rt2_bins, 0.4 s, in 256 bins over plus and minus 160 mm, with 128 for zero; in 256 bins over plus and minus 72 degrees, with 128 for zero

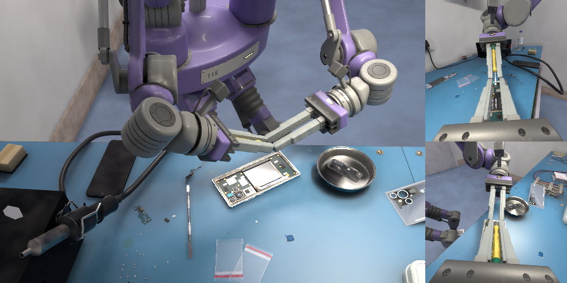R 413 -285 855, 18 80 -57, 98 -22 0, 11. L 418 -258 847, -22 -96 -19, -97 22 0, 15. Camera 764 -653 1365, -58 42 -70, 64 77 -7

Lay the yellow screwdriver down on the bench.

0 128 128 128 128 128 128 255 128 128 128 128 128 128 255
